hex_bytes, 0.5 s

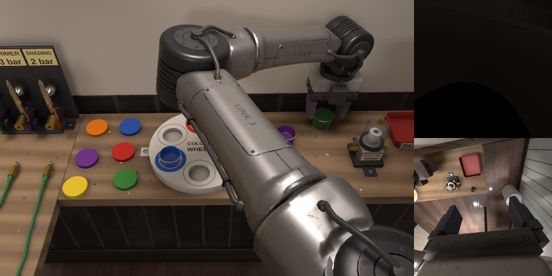R 495 327 545, 0 100 0, 100 0 4, 94. L 252 587 604, 0 100 0, 100 0 1, 56. Base. Camera 637, -1 75 66, 100 1 0

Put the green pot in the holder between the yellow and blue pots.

8008008008008008000008067FF8F7800800800920800800800
